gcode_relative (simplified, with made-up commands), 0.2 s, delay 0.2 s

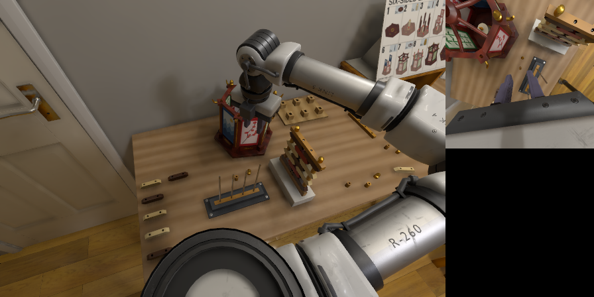R 652 -86 260, 12 -9 -99, -60 -80 0, 30. Base. Head 0 52. Camera 245 0 679, 62 0 -79, 0 -100 0

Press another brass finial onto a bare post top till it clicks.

G91 G1 X0.7 Y-2.9 Z-52.3
